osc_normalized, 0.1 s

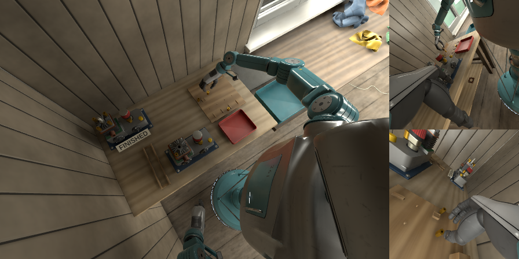R 490 -453 76, 7 5 -100, 76 64 9, 28, tips 15 25 124, 24 68 126, 6 68 126. L 280 183 173, 0 0 -100, -34 94 0, 64, tips 15 7 124, 15 -100 125, 7 -44 75. Base. Camera 303 118 993, 16 -31 -94, -92 -39 -3

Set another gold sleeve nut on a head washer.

[0.003, -0.002, 0.000, 0.007, 0.000, 0.016, 0.42, 0.000, 0.000, 0.000, 0.000, 0.000, 0.000, 0.000, 0.000, 0.000, 0.000, 0.000, 0.000, 0.000, 0.000, 0.000, -0.35, 0.000, 0.000, 0.000, 0.000, 0.000, 0.000, 0.000, 0.000, 0.000, 0.000, 0.000, 0.000]
